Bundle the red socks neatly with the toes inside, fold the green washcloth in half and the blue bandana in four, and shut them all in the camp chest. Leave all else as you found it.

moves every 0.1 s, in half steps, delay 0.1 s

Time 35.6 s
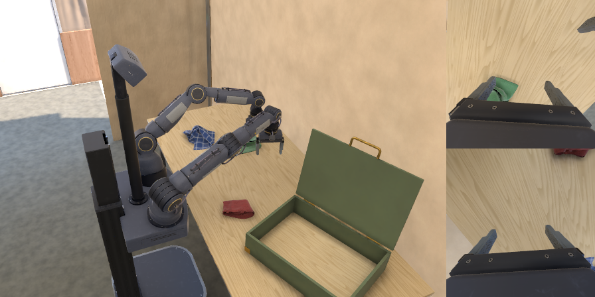C536 R555802659500600500400500495106e502747600 L540802695500600500424500436106e464728683

B501503500
B502511500
B504522501
B506534501
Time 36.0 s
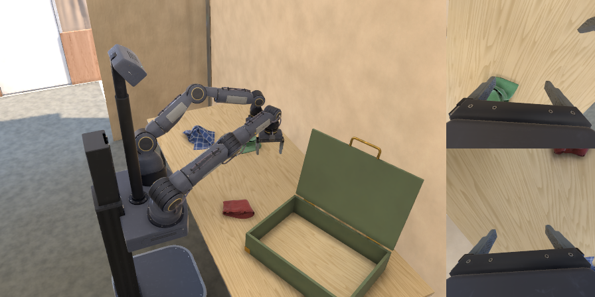C536 R555802660500600501400500495106e502747602 L540802696500600500424500436106e464728684

R494500504 B508544501
B510553501
B511561502
L497498501 B512565502
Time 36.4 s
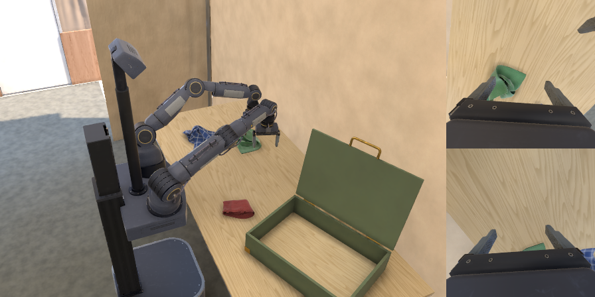C536 R551802678500600501400500494106e499747620 L537802714500600500424500435106e460728702

B512565502
B511565502
B511564501
B510557501
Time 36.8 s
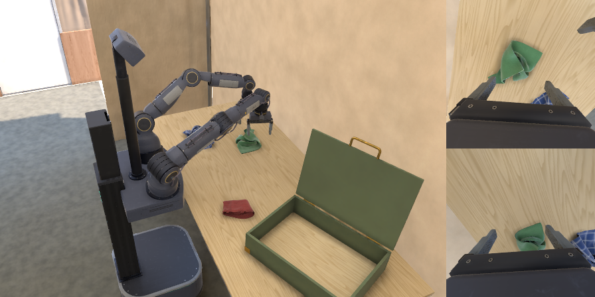C536 R546802707500600500400500494106e493747648 L531802743500600500424500435106e454728730

B509550502
B507540502
B506531501
B504518500
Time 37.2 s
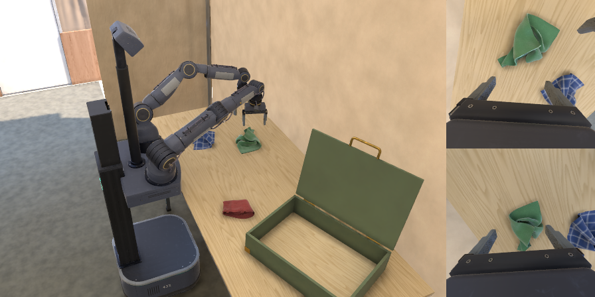C536 R541802729500600500400500493106e489746669 L526802765500600499424500435106e449728751

hold
hold
hold
hold
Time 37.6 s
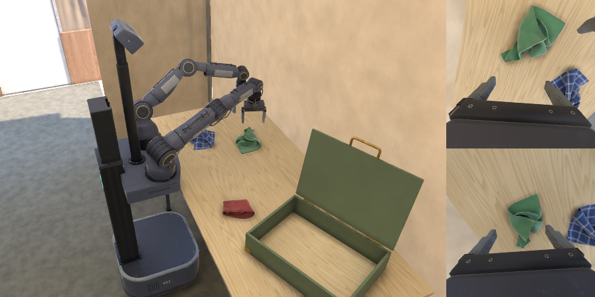C536 R540802733500600500400500493106e488746674 L525802769500600500424500435106e449728756

hold
hold
hold
R496500494500498500460 L498500495499506497460
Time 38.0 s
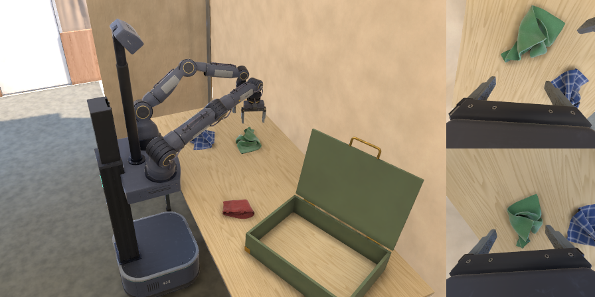C536 R540802733500600500400500493106e488747674 L525802769500600500424500435106e449728756

R494502493500496500460 L497502492498512493460
R492506493500496500460 L495504490498520488460
R491508490500494500500 L494506487497526486500
R492508488500492500500 L493508484496530483460
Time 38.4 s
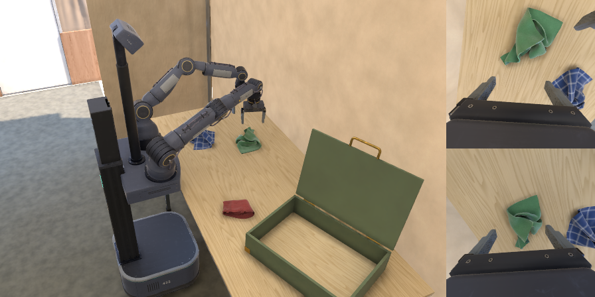C536 R539803733500600500400500491106e488745673 L525802768505600498419503441100e446726757

R492508488500492500460 L495508485497532481460
R489508489500492500461 L495508485497532481460
R489508489502492501500 L496508483498532482500
R490510487502492501500 L494508483499532480500
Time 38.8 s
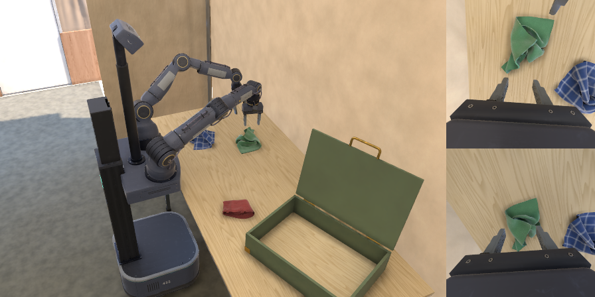C536 R538805731500600500401500485065e489742669 L524805765516598493409512461045e440723762

R492508488500492500500 L493508484501530481500
R491508490500492500500 L495508485502530479500
R491508490500492500500 L496508483502530479500
R491510490500492500500 L495508485504530480500
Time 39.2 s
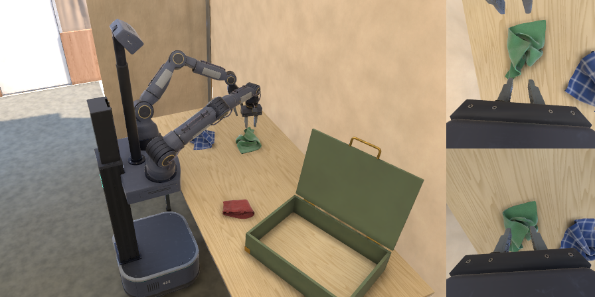C536 R536807729500600500402500479040e490739666 L523807762528595489405526482032e434721766

R489510489500492500500 L493508484505530481500
R491508490500492500500 L494510483505530481500
R492508488500492500500 L496508483504528478500
R491510490500492500500 L495510485507528477500
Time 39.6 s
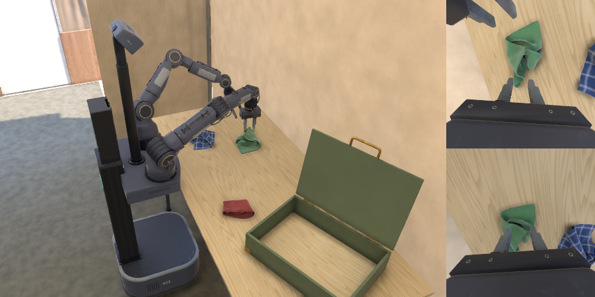C536 R535809727500600500404500474040e491737663 L522809759538591485408539504032e429721770

R489514489500492500500 L495512485509528478500
R488534487500492500500 L493532480508526480500
R487558484500494500500 L494556478507522481500
R487578484500496500500 L494574478505514487500
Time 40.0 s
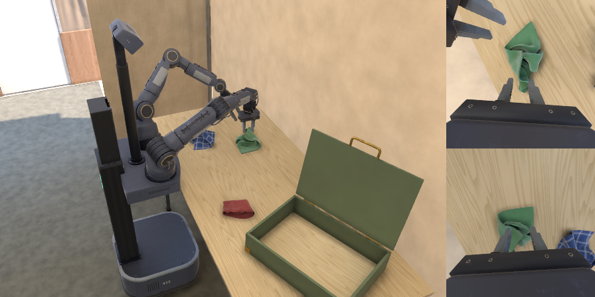C536 R533813725500600500405500468040e492736661 L522813756549585480419553524032e425723775

R489586485 L495580481
R490574487 L495568485
R491556490 L496550488500502500500
R494528493 L497524492
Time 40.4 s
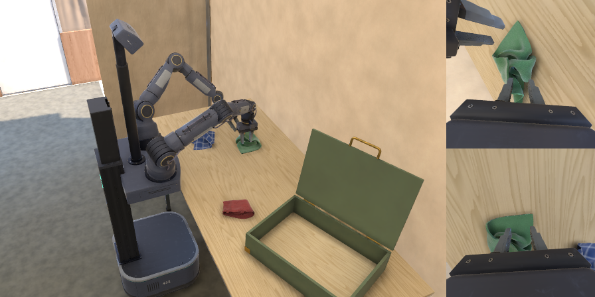C536 R531830723500600500406500466040e494741660 L521829753552583479423556531032e430731778

hold
hold
hold
hold
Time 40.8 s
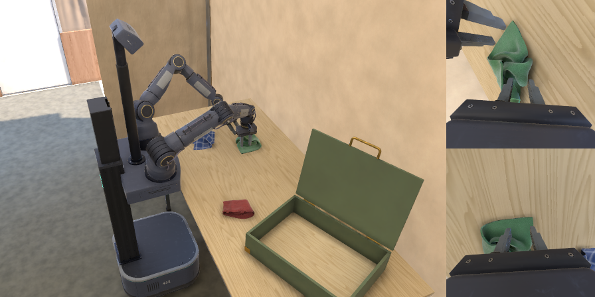C536 R530834722500600500406500466040e495742660 L520832752552582479424557531032e431733778

hold
R498498499
R500496500
hold
R498498499
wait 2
R499516497 L501510496
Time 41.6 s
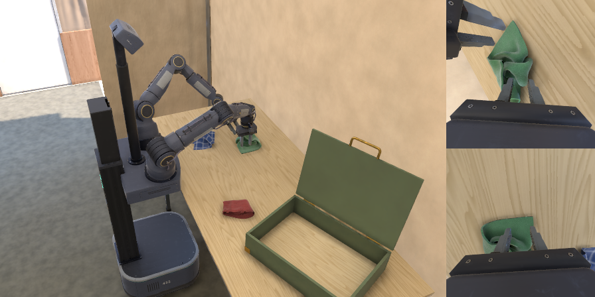C536 R530834722500600500406500466040e495742660 L520832752552582479424557531032e431733778

R497532497 L502520494
R497534497 L502532494
R498526499 L504534495
R498522499 L511528494
